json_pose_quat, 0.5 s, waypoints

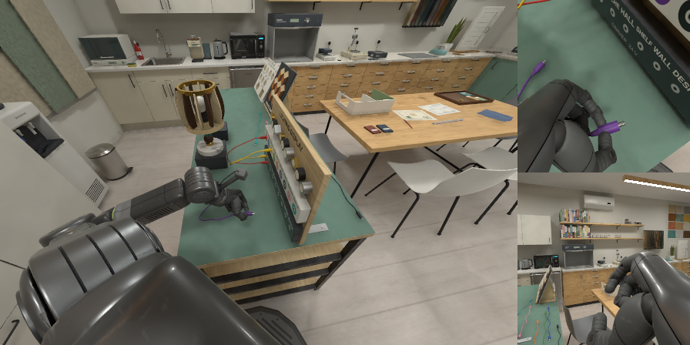R 383 -332 453, 38 79 -49, 78 1 62, 15, tips 17 25 107, 17 68 108, 6 43 75, -10 40 66, -22 39 60. L 298 263 100, -2 -57 -82, -78 -51 37, 0, tips 18 -36 106, 19 -57 108, 7 -45 62, -10 -43 56, -22 -42 50. Base. Head 35 44. Camera 58 47 609, 59 41 -69, 57 -82 0
{"right": {"position": [0.383, -0.332, 0.453], "rotation": [0.084, -0.496, -0.705, -0.499], "gripper": 0.015, "thumb": [0.017, 0.025, 0.107], "index": [0.017, 0.068, 0.108], "middle": [0.006, 0.043, 0.075], "ring": [-0.010, 0.040, 0.066], "little": [-0.022, 0.039, 0.060]}, "left": {"position": [0.298, 0.263, 0.100], "rotation": [0.273, 0.859, -0.415, 0.121], "gripper": 0.000, "thumb": [0.018, -0.036, 0.106], "index": [0.019, -0.057, 0.108], "middle": [0.007, -0.045, 0.062], "ring": [-0.010, -0.043, 0.056], "little": [-0.022, -0.042, 0.050]}, "base": [0.000, 0.000, 0.000], "head": [0.608, 0.761]}

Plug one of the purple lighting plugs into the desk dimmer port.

{"right": {"position": [0.384, -0.333, 0.452], "rotation": [0.085, -0.497, -0.705, -0.499], "index": [0.017, 0.069, 0.108], "middle": [0.006, 0.044, 0.075], "ring": [-0.010, 0.040, 0.067], "little": [-0.021, 0.039, 0.059]}, "left": {"position": [0.357, 0.202, 0.049], "rotation": [0.285, 0.894, -0.318, 0.133], "thumb": [0.021, -0.059, 0.090], "index": [0.024, -0.034, 0.090], "middle": [0.007, -0.046, 0.062]}, "head": [0.607, 0.759]}
